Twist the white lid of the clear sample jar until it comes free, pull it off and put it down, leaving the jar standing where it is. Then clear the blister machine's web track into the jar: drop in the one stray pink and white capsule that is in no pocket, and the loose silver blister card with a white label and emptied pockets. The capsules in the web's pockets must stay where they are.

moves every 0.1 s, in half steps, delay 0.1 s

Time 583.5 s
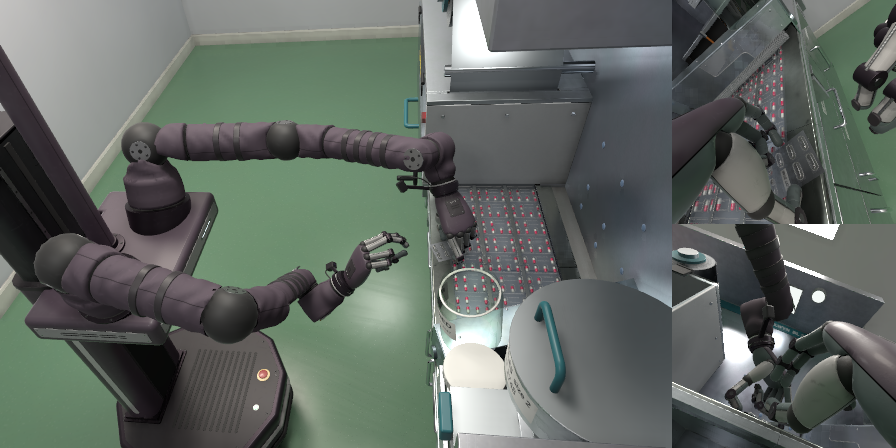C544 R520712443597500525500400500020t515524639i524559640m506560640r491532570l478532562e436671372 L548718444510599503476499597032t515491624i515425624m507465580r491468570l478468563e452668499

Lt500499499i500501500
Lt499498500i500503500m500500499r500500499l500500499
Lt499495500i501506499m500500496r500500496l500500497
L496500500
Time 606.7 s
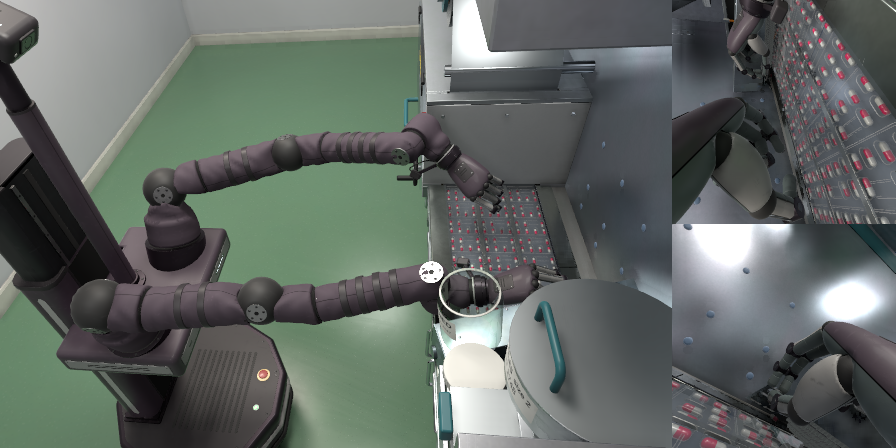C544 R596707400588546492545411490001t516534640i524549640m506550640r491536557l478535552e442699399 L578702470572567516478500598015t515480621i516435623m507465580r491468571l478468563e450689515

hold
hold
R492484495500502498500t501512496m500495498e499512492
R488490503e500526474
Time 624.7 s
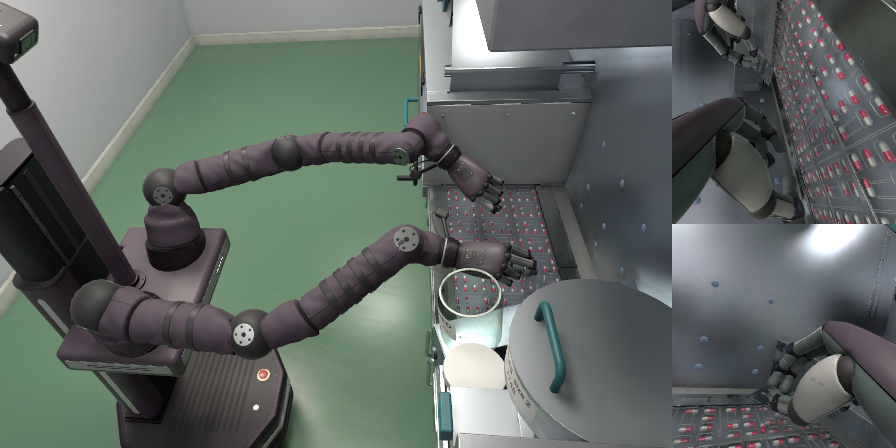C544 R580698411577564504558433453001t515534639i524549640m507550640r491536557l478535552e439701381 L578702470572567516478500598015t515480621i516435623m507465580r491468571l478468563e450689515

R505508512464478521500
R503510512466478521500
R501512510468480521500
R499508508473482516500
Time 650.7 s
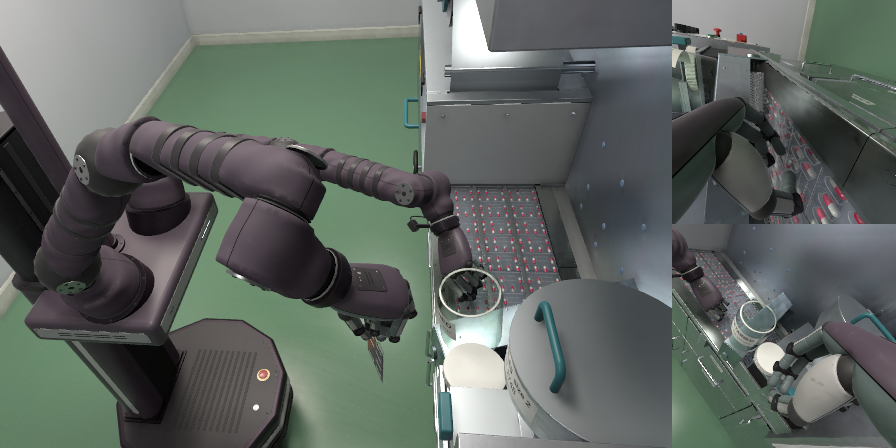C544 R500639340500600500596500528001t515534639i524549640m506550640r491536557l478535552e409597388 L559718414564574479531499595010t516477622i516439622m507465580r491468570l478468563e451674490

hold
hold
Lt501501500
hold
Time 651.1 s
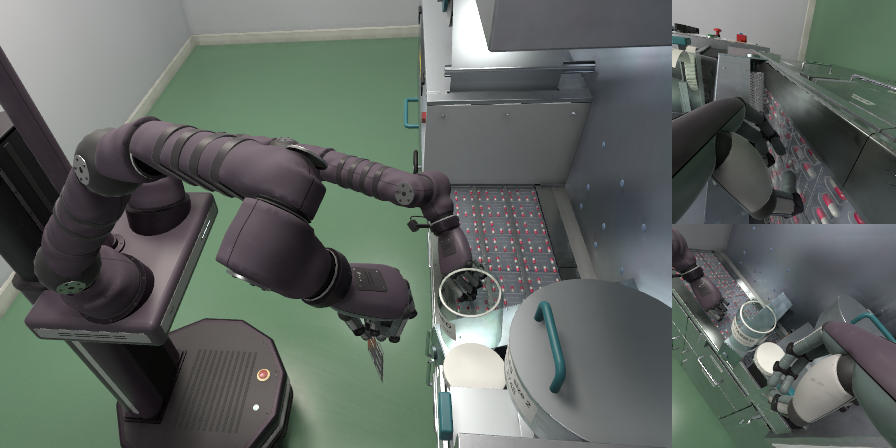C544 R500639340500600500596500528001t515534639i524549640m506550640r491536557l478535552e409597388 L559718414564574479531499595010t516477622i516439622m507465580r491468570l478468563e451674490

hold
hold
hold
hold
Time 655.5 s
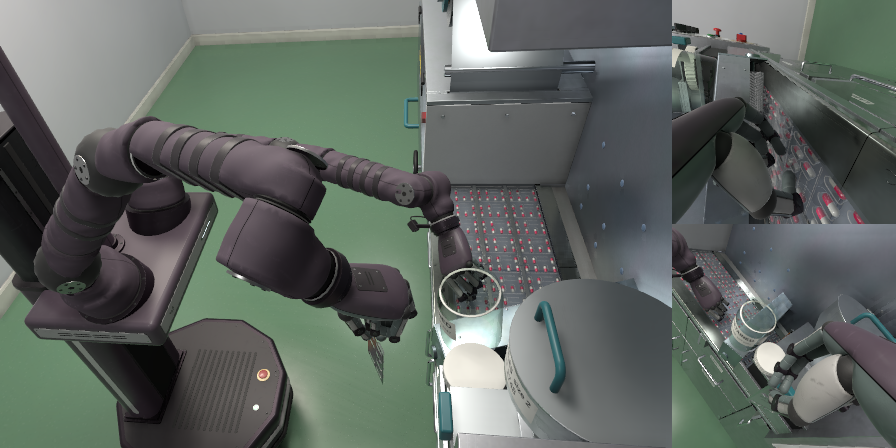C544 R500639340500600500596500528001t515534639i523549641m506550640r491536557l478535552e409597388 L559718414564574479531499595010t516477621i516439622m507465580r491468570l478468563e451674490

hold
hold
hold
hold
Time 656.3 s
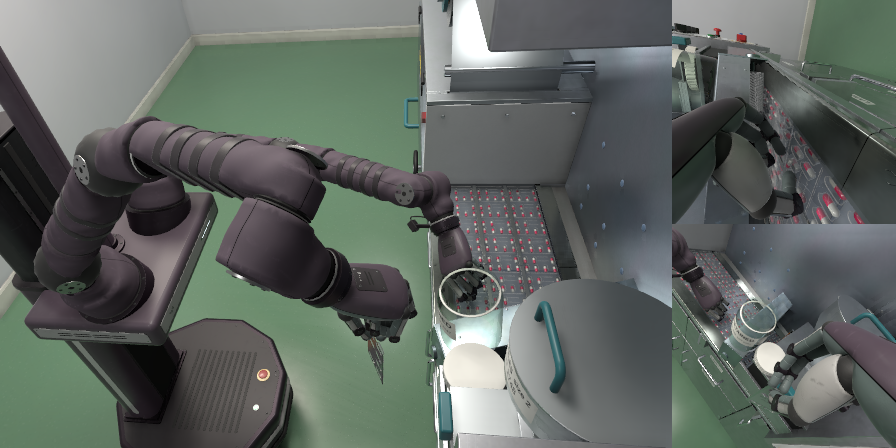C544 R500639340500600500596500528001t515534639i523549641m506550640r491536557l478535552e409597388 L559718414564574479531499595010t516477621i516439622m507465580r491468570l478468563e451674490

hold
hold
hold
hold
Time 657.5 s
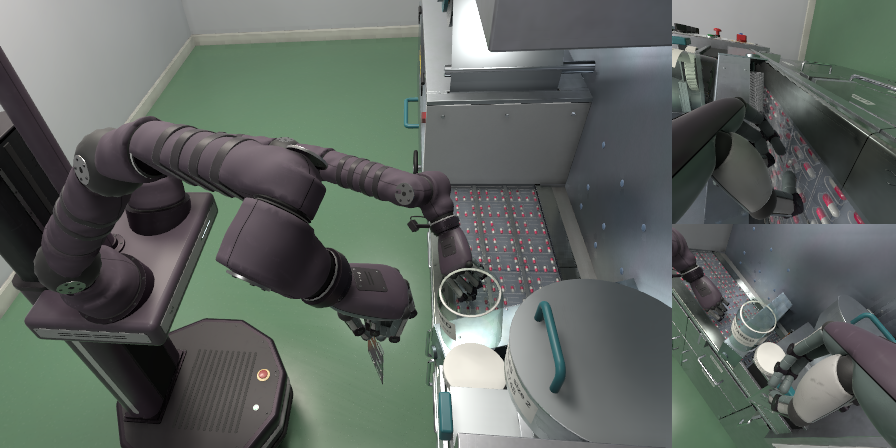C544 R500639340500600500596500528001t515534639i523549641m506550640r491536557l478535552e409597388 L559718414564574479531499595010t516477621i516439622m507465580r491468570l478468563e451674490

hold
hold
hold
hold
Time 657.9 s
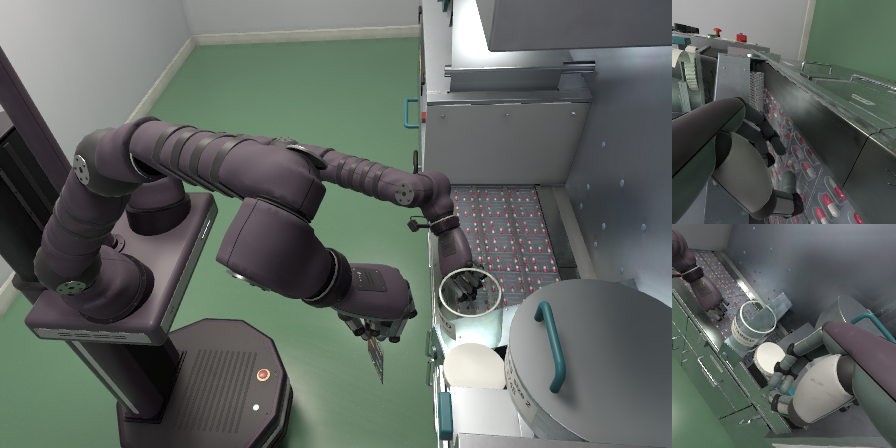C544 R500639340500600500596500528001t515534639i523549641m506550640r491536557l478535552e409597388 L559718414564574479531499595010t516477621i516439622m507465580r491468570l478468563e451674490

Rt501512496m500496498 Lt501500501
hold
hold
hold
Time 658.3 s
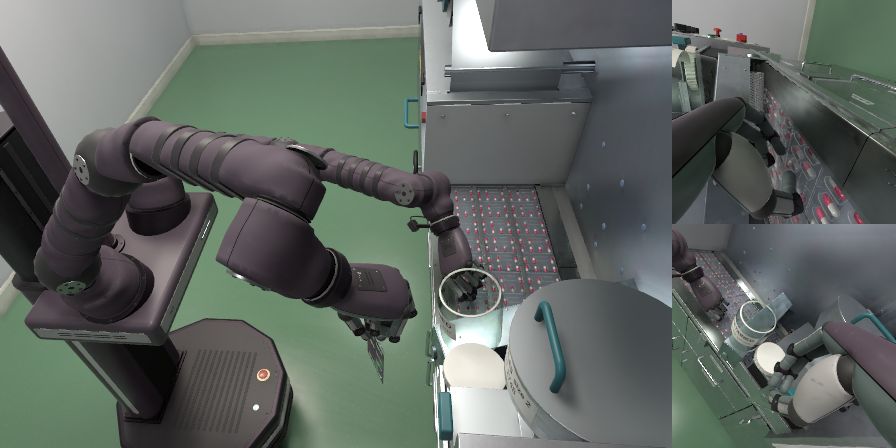C544 R500639340500600500596499528001t515534639i523549641m506550640r491536557l478535552e409597388 L559718414564574479531499595009t516476622i516439622m507465580r491468570l478468563e451674490

hold
L496500504
L494500505t500498499i500502499m500500498r500500498l500500498
Lm500500496r500500496l500500497
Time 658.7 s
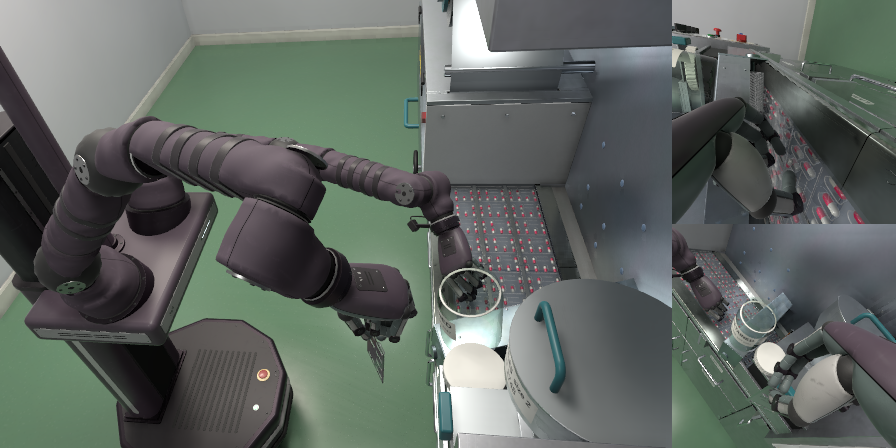C544 R500639340500600500596500528001t515534639i523549641m506550640r491536557l478535552e409597388 L559718414564574479531499595009t516476622i516439622m507465580r491468570l478468563e451674490

hold
Lt501499500i500501500m500500496r500500496l500500497
Lm500499497r500499497l500499497
Lm500499497
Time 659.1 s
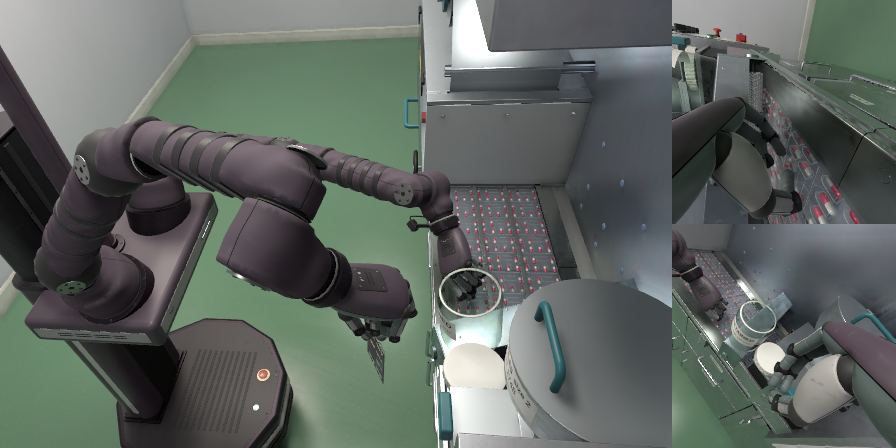C544 R500639340500600500596500528001t515534639i523549641m506550640r491536557l478535552e409597388 L559718415564574479531499595006t515474621i516441621m507465575r491468565l478468559e451675491

Lt501499500i500501500
Lr500499499
Lt501499500i500501500
Lt501499500i500501500
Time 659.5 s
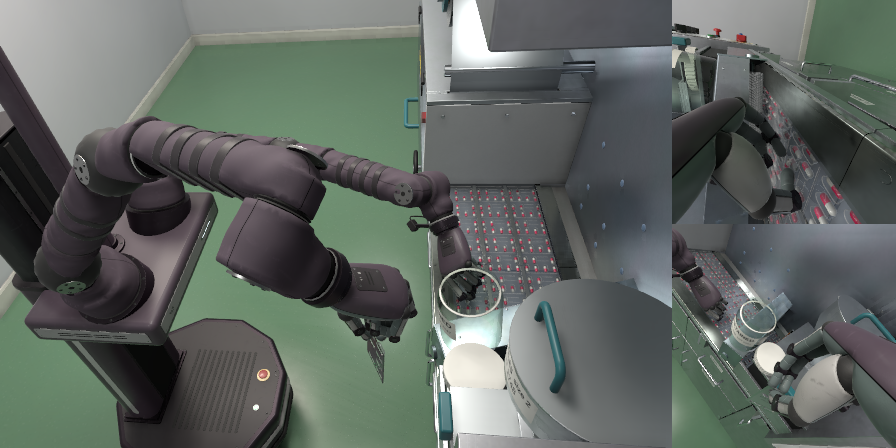C544 R500639340500600500596500528001t515534639i523549641m506550640r491536557l478535552e409597388 L559718415564574479531499595005t516473621i516442622m507464573r491466564l478467557e451675491

hold
Li500501500
Lt500499500
Li500501500
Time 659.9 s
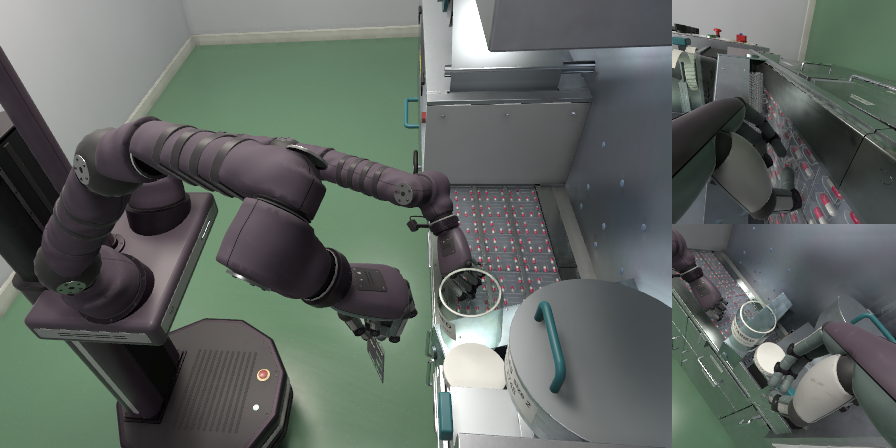C544 R500639340500600500596500528001t515534639i523549641m506550640r491536557l478535552e409597388 L559718415564574479531499595004t516472620i516443622m507464573r491466563l478467557e451675491

hold
Lt500499500i500501500
hold
Li500501500
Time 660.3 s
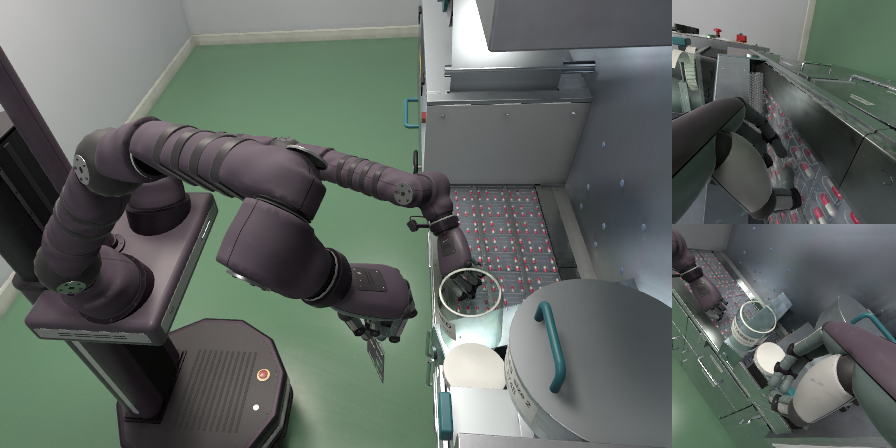C544 R500639340500600500596500528001t515534639i523549641m506550640r491536557l478535552e409597388 L559718415564574479531499595003t516472620i517444622m507464573r491466563l478467557e451675491

hold
Lt500499500i500501500
hold
hold
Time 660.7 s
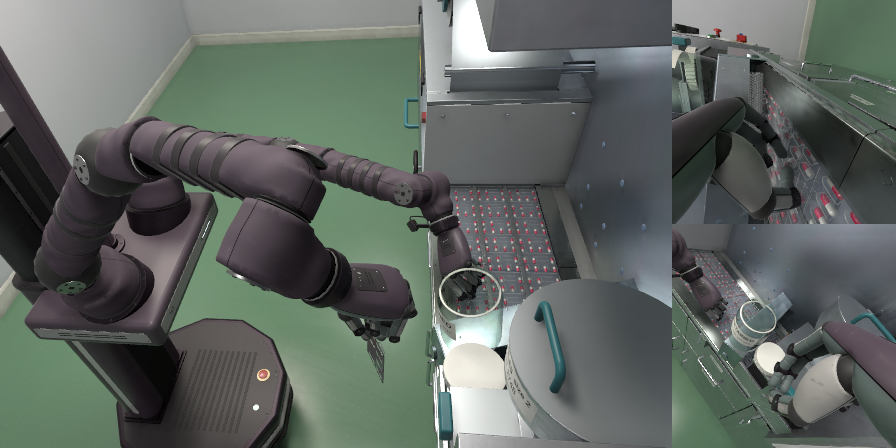C544 R500639340500600500596500528001t515534639i523549641m506550640r491536557l478535552e409597388 L559718415564574479531499595002t516471620i517444622m507464573r491466563l478467557e451675491

Li500501500
hold
hold
Lt500499500i500501500
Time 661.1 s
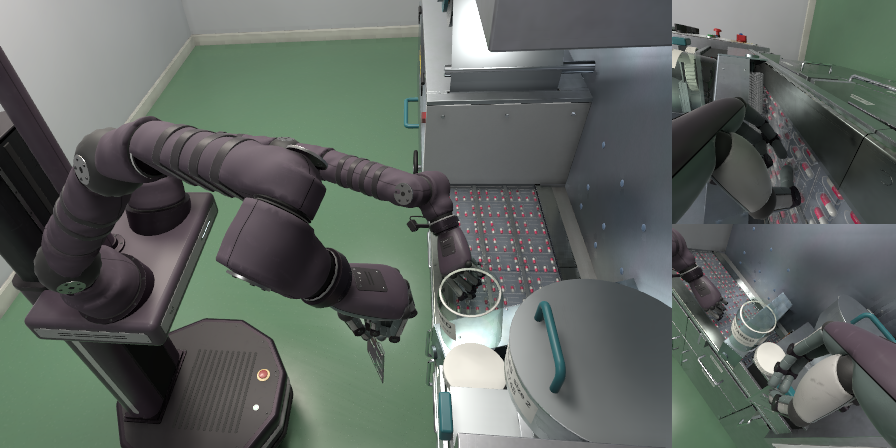C544 R500639340500600500596500528001t515534639i523549641m506550640r491536557l478535552e409597388 L559718415564574479531499595001t516470621i517445622m507464573r491466563l478467557e451675491

hold
Lt501499500
Li500501500
hold
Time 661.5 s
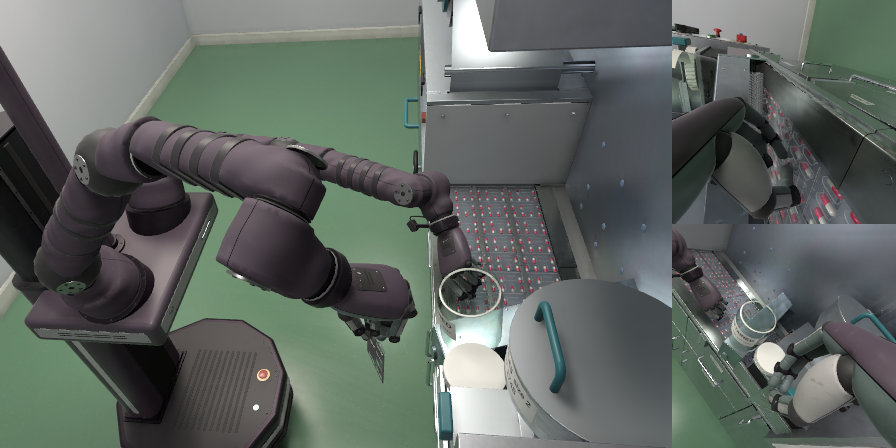C544 R500639340500600500596500528001t515534639i523549641m506550640r491536557l478535552e409597388 L559718415564574479531499595000t516469621i517446622m507464573r491466563l478467557e451675491

hold
Lt500499500i500501500
hold
hold
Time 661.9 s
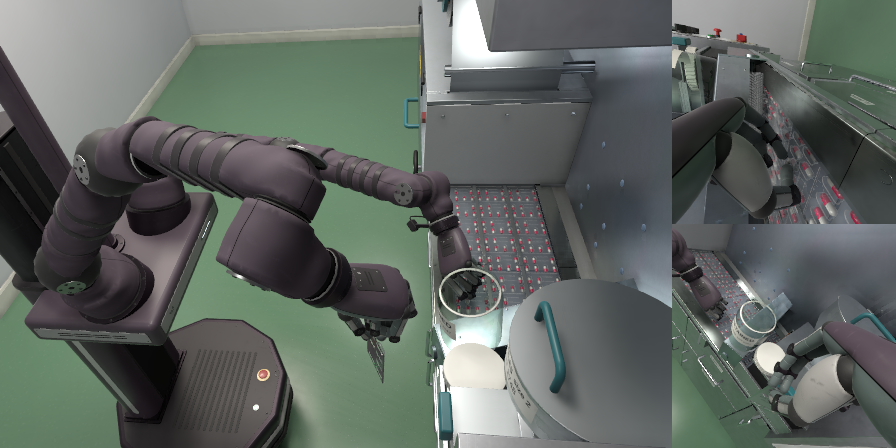C544 R500639340500600500596500528001t515534639i523549641m506550640r491536557l478535552e409597388 L559718415564574479531499595000t517469620i517446622m507464572r491466563l478467557e451675491

Li500501500
hold
hold
Li500501500
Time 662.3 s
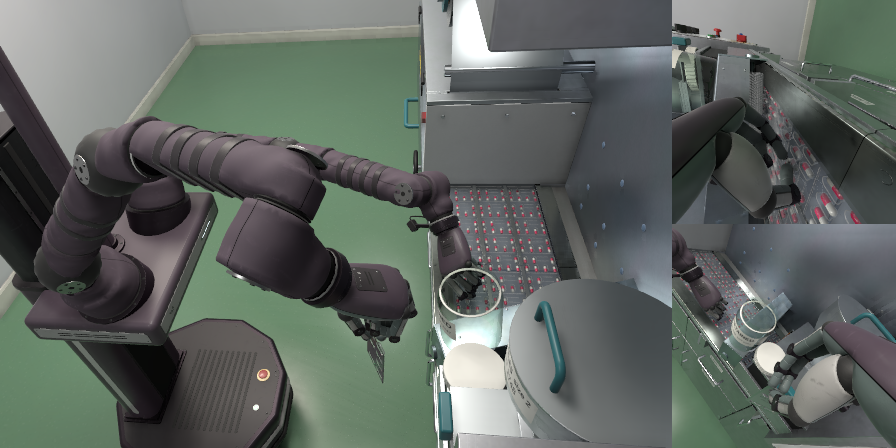C544 R500639340500600500596500528001t515534639i523549641m506550640r491536557l478535552e409597388 L559718415564574479531499595000t517468620i517446622m507464572r491466563l478467557e451675491

hold
L496496502
Lt500499500i500501500
Li500502500m500500499l500499499
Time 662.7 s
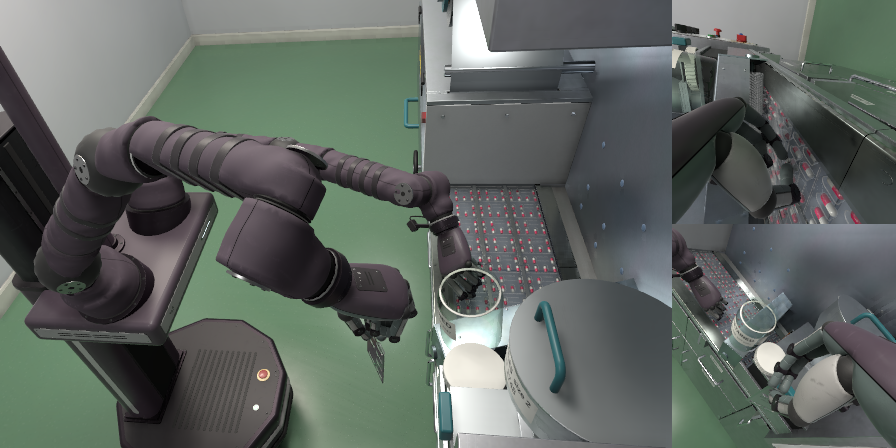C544 R500639340500600500596500528001t515534639i523549641m506550640r491536557l478535552e409597388 L559718415564574479531499595000t517468620i517447622m507464572r491466563l478467557e451675491

Li500501500
Li500501500
Lt500497501i500504501m500501508r500502507l500502506
L496498502
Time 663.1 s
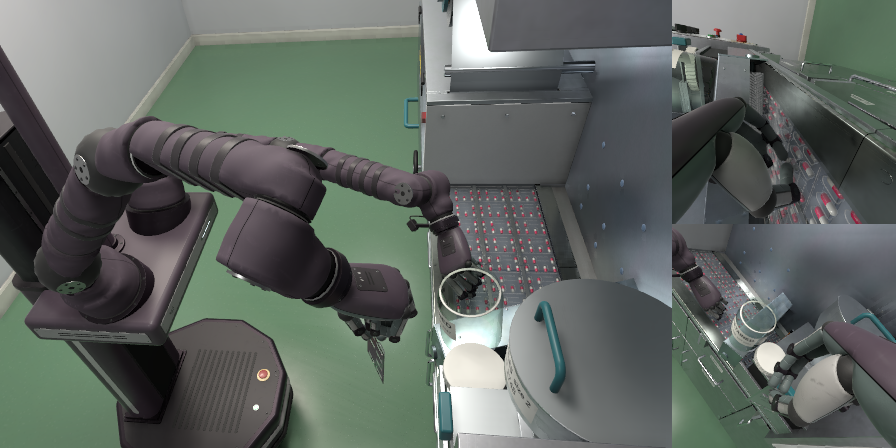C544 R500639340500600500596500528001t515534639i523549641m506550640r491536557l478535552e409597388 L559718415564574479531499595000t517467621i517448622m507464572r491466563l478466556e451675491

Lt501497501i501504501
Lt500501500i500501499r500500501
Lt501499498i501503497m500499498r500499497l500499498
Lt500499498m500500496r500500496l500500497
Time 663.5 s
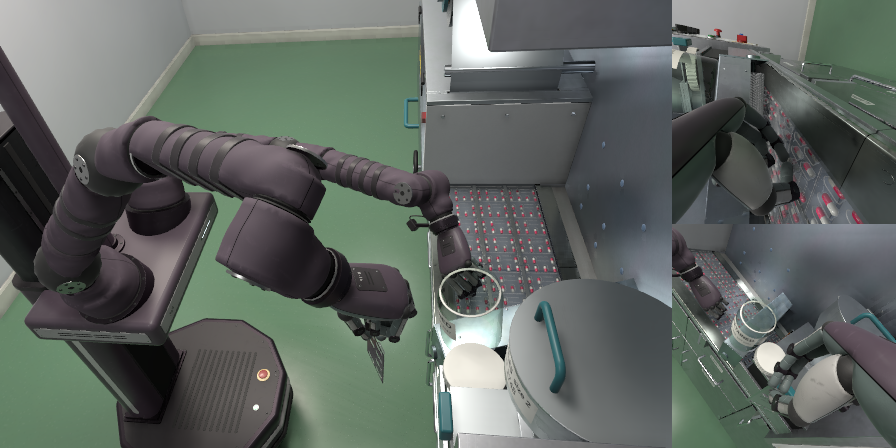C544 R500639340500600500596499528001t515534639i523549641m506550640r491536557l478535552e409597388 L559717415564574479531499595000t517466622i517450623m507466579r491468570l478468562e451675491

Lt500497499m500500496r500500496l500500497
Li500503499m500500496r500499496l500500497
Lm500500496r500499496l500499497
Ll500499497
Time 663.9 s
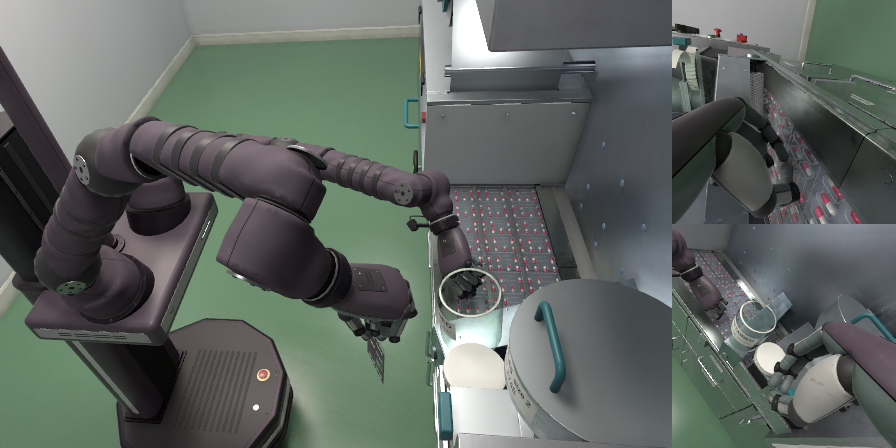C544 R500639340500600500596500528001t515534639i523549641m506550640r491536557l478535552e409597388 L559718415564574479531499595000t517467621i517450622m507465574r491467564l478468558e451675491

Lt501497499m500499497r500499498
Ll500499498
hold
hold
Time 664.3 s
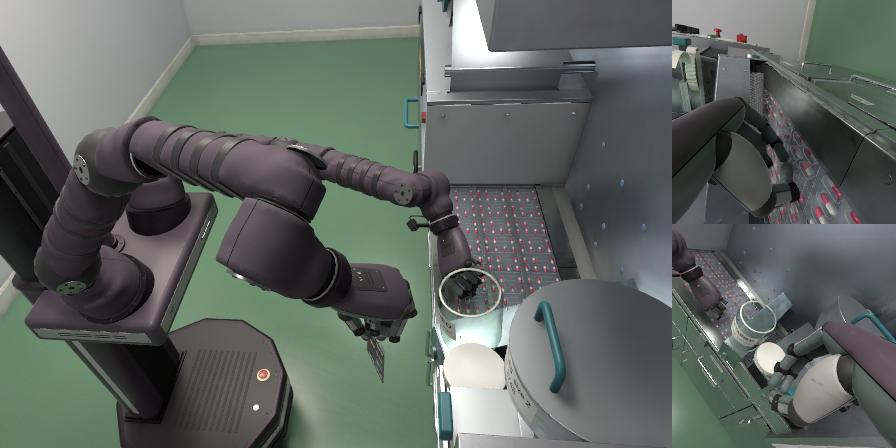C544 R500639340500600500596500528001t515534639i523549641m506550640r491536557l478535552e409597388 L559718415564574479531499595000t517467621i517450623m507464570r491466562l478467555e451675491

Li500502499m500500501l500500501
Lr500500501
hold
hold
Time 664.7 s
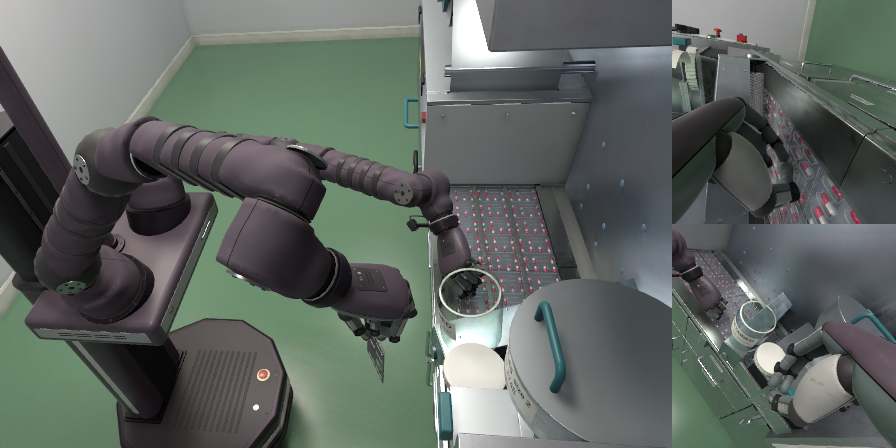C544 R500639340500600500596500528001t515534639i523549641m506550640r491536557l478535552e409597388 L559718415564574479531499595000t517467621i517450623m507464571r491466562l478466556e451675491

hold
hold
hold
hold
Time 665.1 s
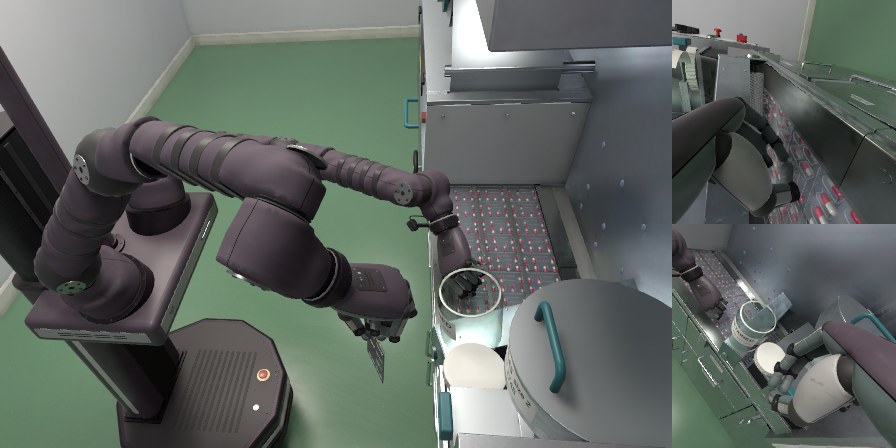C544 R500639340500600500596500528001t515534639i523549641m506550640r491536557l478535552e409597388 L559718415564574479531499595000t517467621i517450623m507464571r491466563l478466556e451675491

Rt502511497
Lm500500501
hold
Lm499500500r500500499
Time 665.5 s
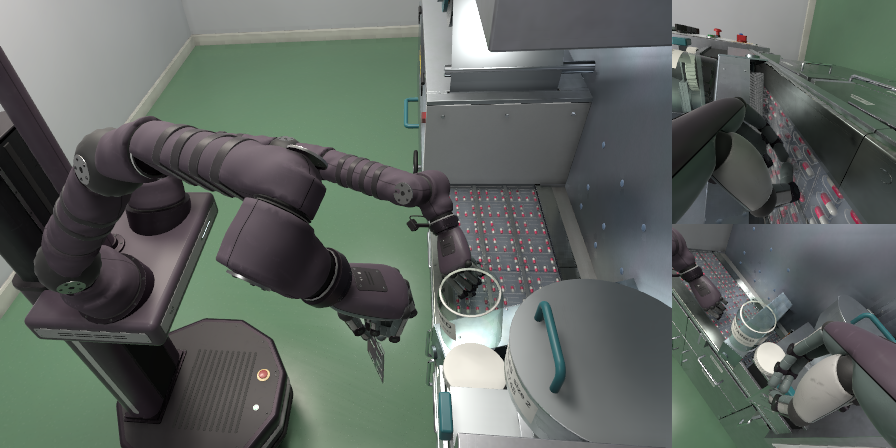C544 R500639340500600500596500528001t515534639i523549640m506550640r491536557l478535552e409597388 L559718415564574479531499595000t517467621i517450623m507464571r491466563l478466556e451675491

Lm500500499l500500499
hold
hold
hold
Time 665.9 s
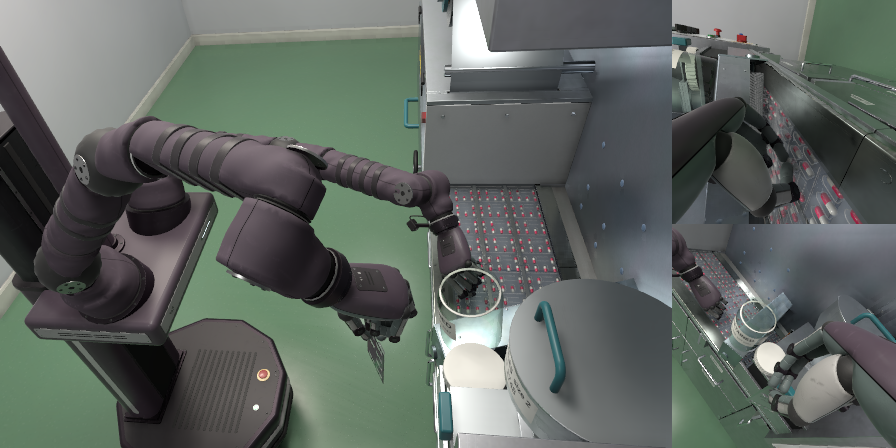C544 R500639340500600500596500528001t515534639i523549640m506550640r491536557l478535552e409597388 L559718415564574479531499595000t517467621i517450623m507464571r491466562l478466555e451675491

hold
hold
hold
hold
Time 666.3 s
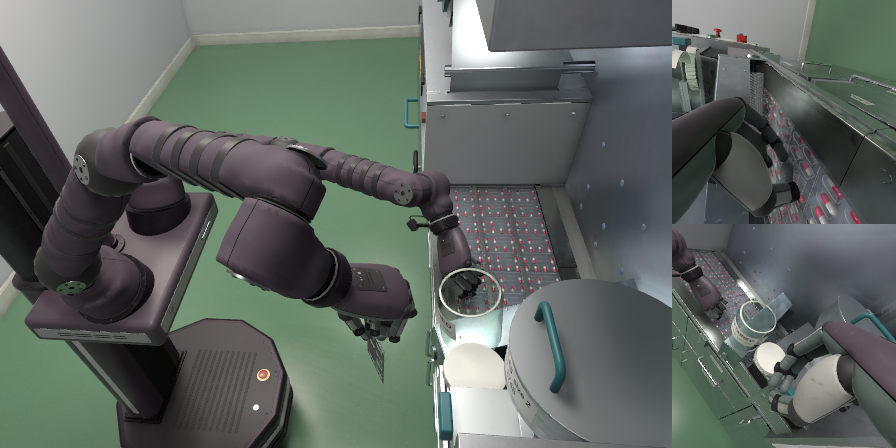C544 R500639340500600500596500528001t515534639i523549640m506550640r491536557l478535552e409597388 L559718415564574479531499595000t517467621i517450623m507464571r491466562l478466555e451675491

hold
hold
hold
hold
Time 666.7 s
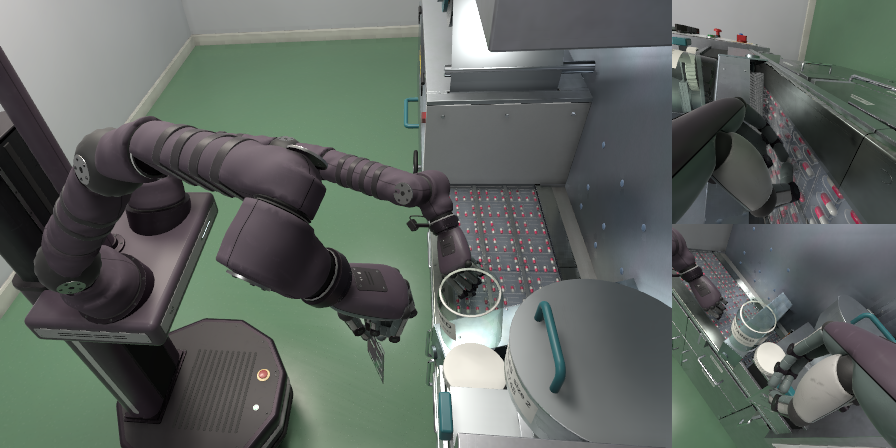C544 R500639340500600500596500528001t515534639i523549640m506550640r491536557l478535552e409597388 L559718415564574479531499595000t517467621i517450623m507464571r491466562l478466555e451675491

hold
hold
hold
hold
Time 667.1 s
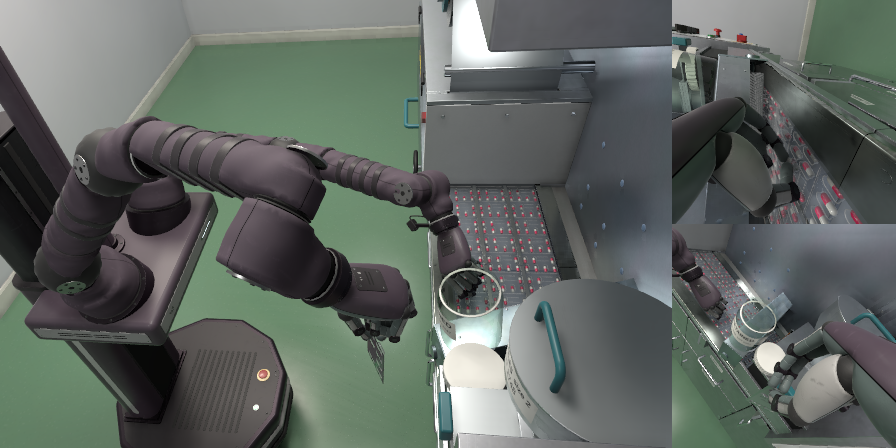C544 R500639340500600500596500528001t515534639i523549640m506550640r491536557l478535552e409597388 L559718415564574479531499595000t517467621i517450623m507464571r491466562l478466555e451675491

hold
hold
hold
hold
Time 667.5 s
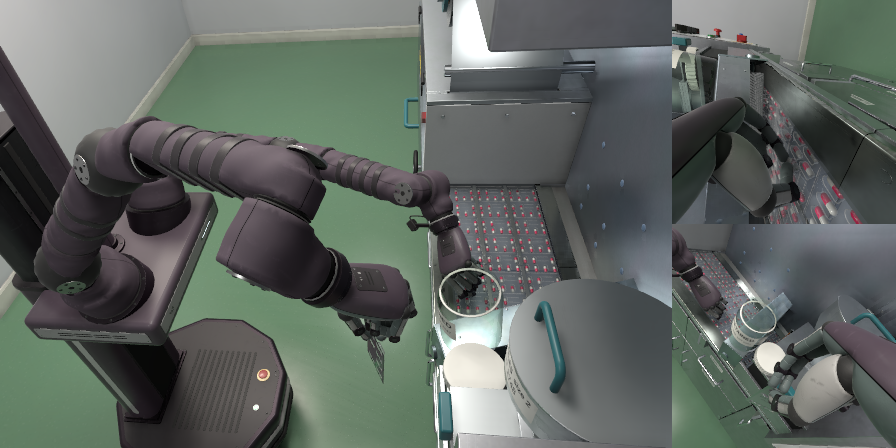C544 R500639340500600500596500528001t515534639i523549640m506550640r491536557l478535552e409597388 L559718415564574479531499595000t517467621i517450623m507464571r491466562l478466555e451675491

hold
hold
hold
hold
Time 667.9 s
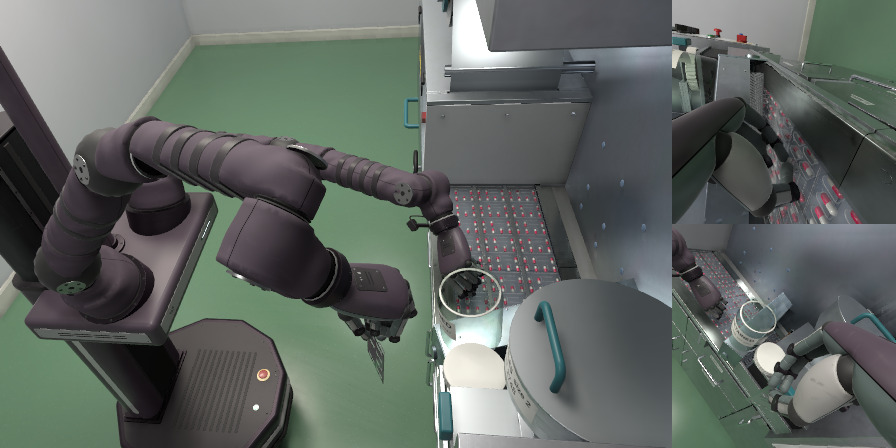C544 R500639340500600500596500528001t515534639i523549640m506550640r491536557l478535552e409597388 L559718415564574479531499595000t517467621i517450623m507464571r491466562l478466555e451675491

hold
hold
L496498502
L494498505
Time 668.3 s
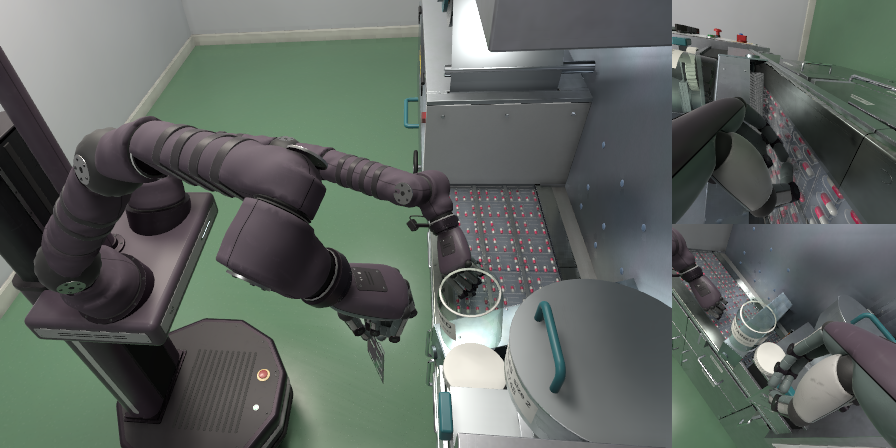C544 R500639340500600500596500528001t515534639i523549640m506550640r491536557l478535552e409597388 L559718415564574479531499595000t517467621i517450623m507464571r491466562l478466555e451675491

L493496509
L493496511
L493498513
L495498512i500502500
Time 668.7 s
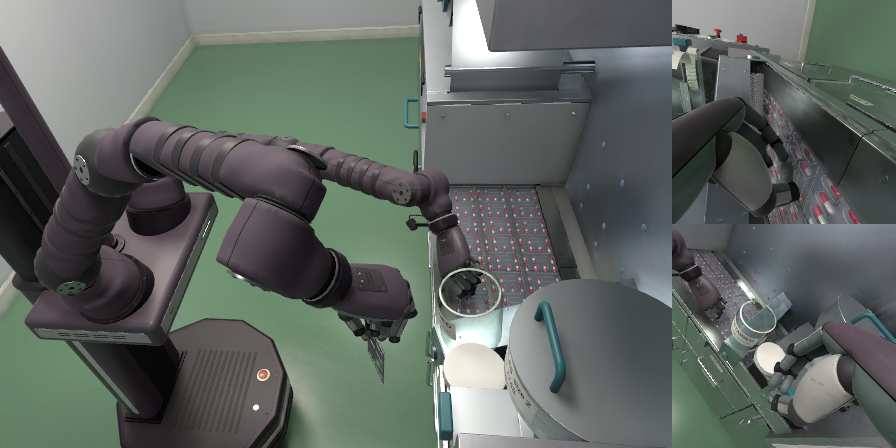C544 R500639340500600500596500528001t515534639i523549640m506550640r491536557l478535552e409597388 L558717416564574479531499595000t517466621i517450623m507464571r491466562l478466555e451675494

Ll500500501
Lm500500501r500500501
hold
hold
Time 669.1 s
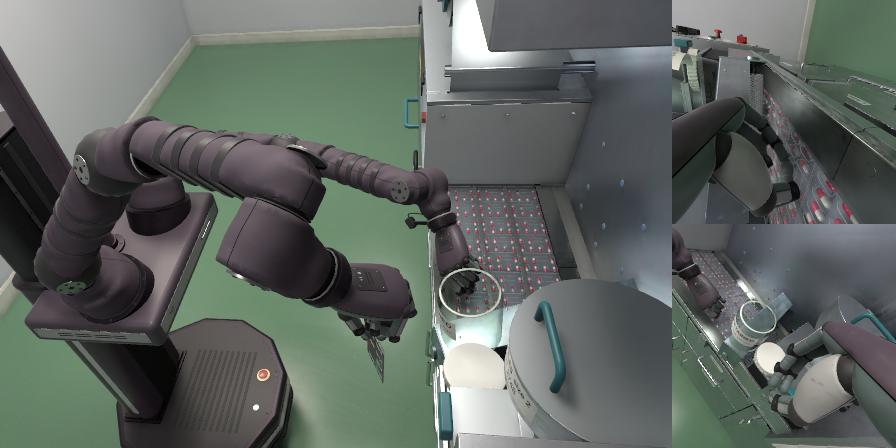C544 R500639340500600500596500528001t515534639i523549640m506550640r491536557l478535552e409597388 L558717417564574479531499595000t517466621i517450624m507464571r491466562l478466556e451675495

hold
hold
hold
hold
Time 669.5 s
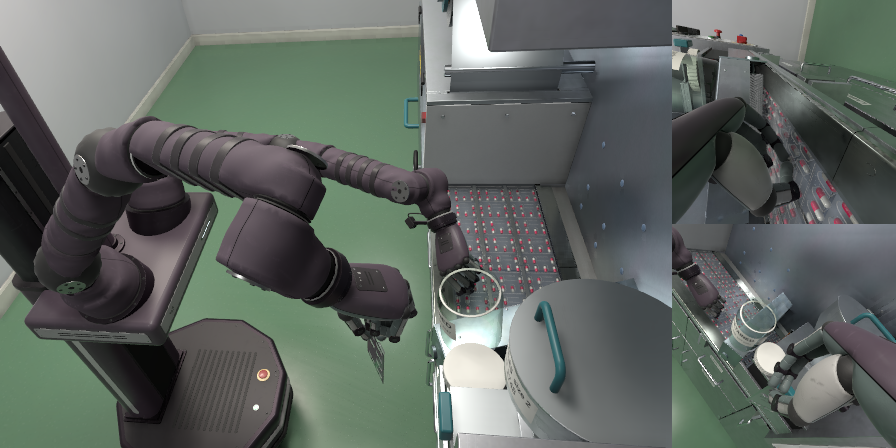C544 R500639340500600500596500528001t515534639i523549640m506550640r491536557l478535552e409597388 L558717417564574479531499595000t517466621i517450624m507465571r491466563l478466556e451675495

hold
hold
hold
hold
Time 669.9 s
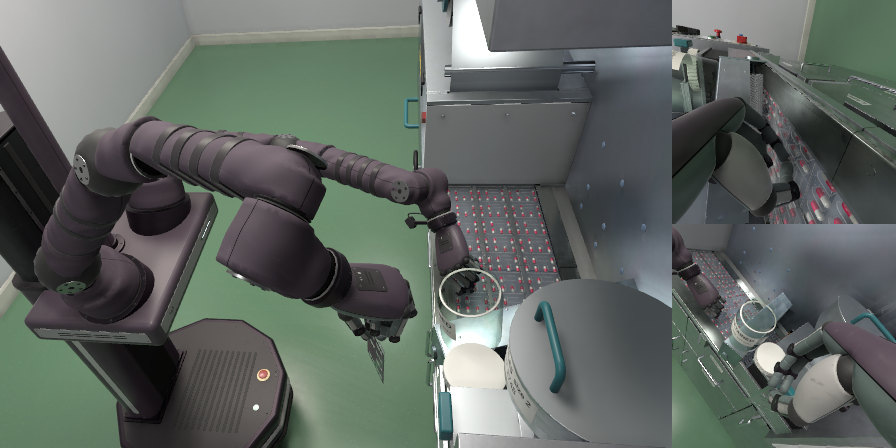C544 R500639340500600500596500528001t515534639i523549640m506550640r491536557l478535552e409597388 L558717417564574479531499595000t517466621i517450624m507465571r491466563l478466556e451675495

hold
hold
hold
hold
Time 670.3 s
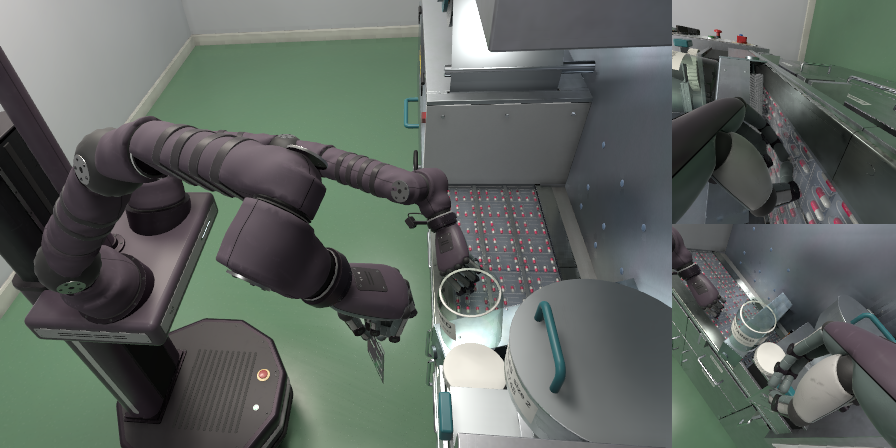C544 R500639340500600500596500528001t515534639i523549640m506550640r491536557l478535552e409597388 L558717417564574479531499595000t517466621i517450624m507465571r491466563l478466556e451675495

hold
hold
hold
hold
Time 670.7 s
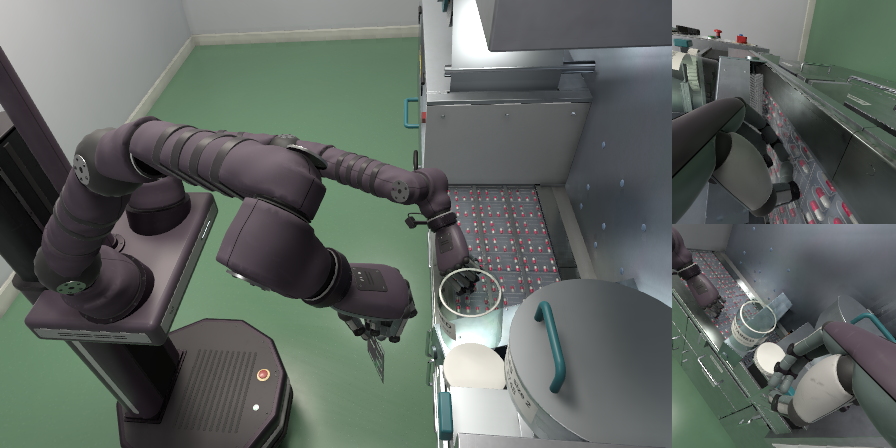C544 R500639340500600500596500528001t515534639i523549640m506550640r491536557l478535552e409597388 L558717417564574479531499595000t517466621i517450624m507465571r491466563l478466556e451675495

hold
hold
hold
L498496502
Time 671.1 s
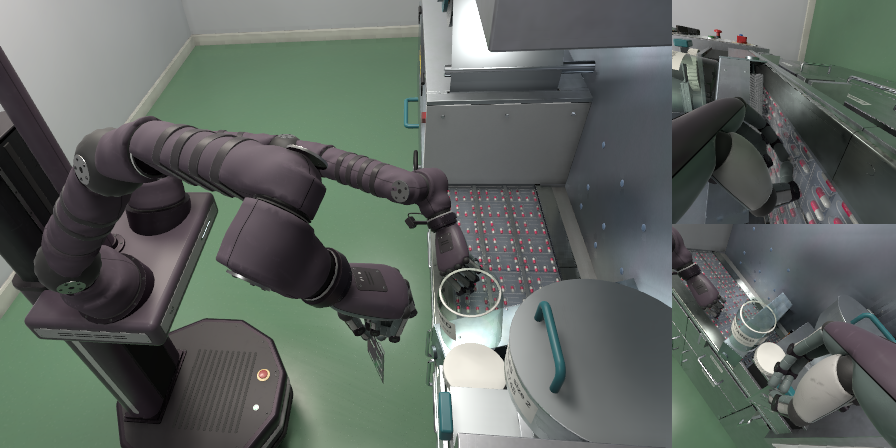C544 R500639340500600500596500528001t515534639i523549640m506550640r491536557l478535552e409597388 L558717417564574479531499595000t517466621i517450624m507465571r491466563l478466556e451675495

L498492502
L498488502t500499499i500503498l500500501
L496484500
L496482500
